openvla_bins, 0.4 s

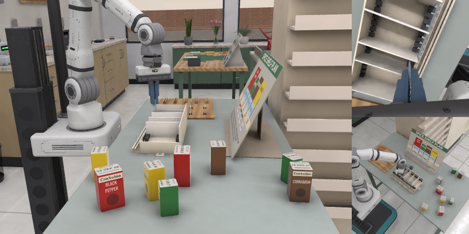R -75 -57 1154, 2 95 30, -95 12 -30, 2. Base. Camera 418, -2 -95 -30

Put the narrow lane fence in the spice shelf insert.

129 129 129 126 106 120 0 128 128 128
